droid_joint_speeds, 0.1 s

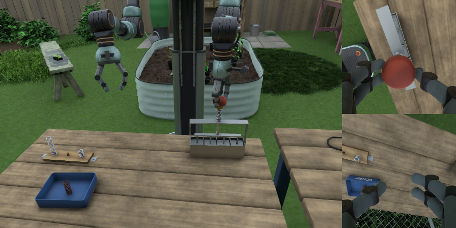R joints 22 -2 88 5 -96 -111, 586 -200 268, 24 12 -96, -39 92 2, 36, tips 0 -27 146, 12 26 146, -12 26 146. L joints 35 -5 64 -4 -99 165, 597 194 240, 0 0 -100, 96 -29 0, 40, tips 0 30 146, 12 -28 147, -12 -28 147. Torso joints 890. Base. Camera 1347 177 618, -84 -18 -50, -18 98 -4

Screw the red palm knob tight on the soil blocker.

[0.00, 0.00, 0.00, 0.00, 0.00, 0.00, 0.71, 0.000, 0.000, 0.000, 0.000, 0.000, 0.000, 0.000, 0.000, 0.000, -0.02, 0.00, 0.03, -0.01, -0.01, 0.02, 0.80, 0.000, -0.118, -0.032, 0.000, 0.080, -0.020, 0.000, 0.079, -0.020, 0.000, 0.000, 0.000, 0.00]
